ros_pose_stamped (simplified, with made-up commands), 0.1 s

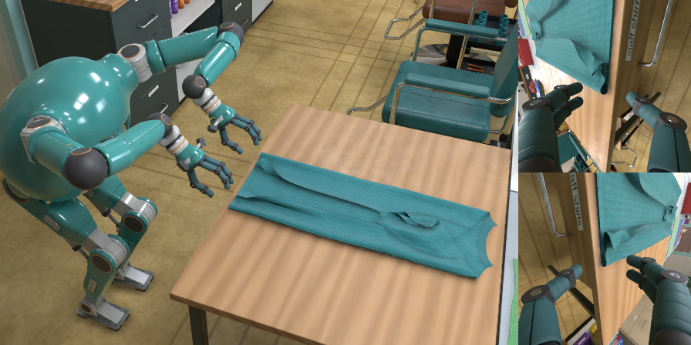R 549 -102 167, 71 1 -71, 71 -1 71, 63, tips 0 -41 145, 12 39 146, -12 40 146. L 550 112 168, 71 0 -71, -71 0 -71, 63, tips 0 41 146, 12 -39 147, -12 -39 147. Base. Camera 1072 -1171 1211, -27 72 -64, 93 36 1
right_pose: {position: {x: 0.5486, y: -0.1015, z: 0.1672}, orientation: {x: 0.654, y: 0.652, z: 0.274, w: 0.269}}
right_gripper: {position: 0.0629}
right_thumb: {thumb_x: 0.0000, thumb_y: -0.0407, thumb_z: 0.1454}
right_index: {index_x: 0.0115, index_y: 0.0390, index_z: 0.1463}
right_middle: {middle_x: -0.0115, middle_y: 0.0397, middle_z: 0.1462}
left_pose: {position: {x: 0.5503, y: 0.1124, z: 0.1682}, orientation: {x: -0.653, y: 0.654, z: -0.270, w: 0.272}}
left_gripper: {position: 0.0625}
left_thumb: {thumb_x: 0.0000, thumb_y: 0.0405, thumb_z: 0.1458}
left_index: {index_x: 0.0115, index_y: -0.0390, index_z: 0.1468}
left_middle: {middle_x: -0.0115, middle_y: -0.0392, middle_z: 0.1468}
base: {forward: 0.0000, left: 0.0000, turn_left: 0.000}

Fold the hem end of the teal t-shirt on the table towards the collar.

right_pose: {position: {x: 0.5507, y: -0.1022, z: 0.1622}, orientation: {x: 0.654, y: 0.652, z: 0.274, w: 0.269}}
right_gripper: {position: 0.0634}
right_thumb: {thumb_x: 0.0000, thumb_y: -0.0412, thumb_z: 0.1453}
right_index: {index_x: 0.0115, index_y: 0.0393, index_z: 0.1464}
right_middle: {middle_x: -0.0115, middle_y: 0.0401, middle_z: 0.1462}
left_pose: {position: {x: 0.5522, y: 0.1127, z: 0.1632}, orientation: {x: -0.653, y: 0.654, z: -0.270, w: 0.272}}
left_gripper: {position: 0.0629}
left_thumb: {thumb_x: 0.0000, thumb_y: 0.0408, thumb_z: 0.1458}
left_index: {index_x: 0.0115, index_y: -0.0393, index_z: 0.1469}
base: {forward: 0.0001, left: -0.0001, turn_left: 0.000}
